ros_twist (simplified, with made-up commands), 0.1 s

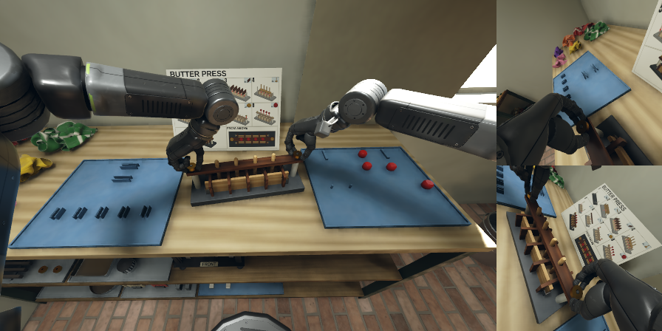R 581 -95 122, 0 -1 -100, 66 75 -1, 21, tips 15 29 125, 24 65 125, 6 65 126, -10 40 66, -21 39 59. L 502 212 122, 0 0 -100, 16 -99 0, 21, tips 14 -28 125, 24 -65 126, 6 -64 126, -10 -40 66, -22 -39 60. Base. Head 6 37. Camera 155 8 497, 69 8 -72, 10 -99 -2

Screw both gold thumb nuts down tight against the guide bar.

right_twist: {linear: {x: 0.014, y: -0.005, z: -0.002}, angular: {x: 0.01, y: 0.04, z: -1.02}}
right_gripper: {position: 0.019}
right_thumb: {thumb_x: -0.008, thumb_y: 0.019, thumb_z: -0.008}
right_index: {index_x: -0.009, index_y: 0.030, index_z: 0.001}
right_middle: {middle_x: 0.000, middle_y: 0.030, middle_z: -0.008}
right_ring: {ring_x: 0.000, ring_y: 0.000, ring_z: 0.000}
right_little: {little_x: 0.000, little_y: 0.000, little_z: 0.000}
left_twist: {linear: {x: 0.014, y: 0.001, z: -0.006}, angular: {x: 0.02, y: -0.02, z: -1.02}}
left_gripper: {position: 0.006}
left_thumb: {thumb_x: 0.006, thumb_y: -0.024, thumb_z: -0.008}
left_index: {index_x: 0.001, index_y: -0.027, index_z: -0.009}
left_middle: {middle_x: 0.000, middle_y: -0.026, middle_z: -0.008}
left_ring: {ring_x: 0.000, ring_y: 0.000, ring_z: 0.000}
left_little: {little_x: 0.000, little_y: 0.000, little_z: 0.000}
cmd_vel: {linear: {x: 0.000, y: 0.000}, angular: {z: 0.00}}
head: {pan: 0.00, tilt: 0.00}
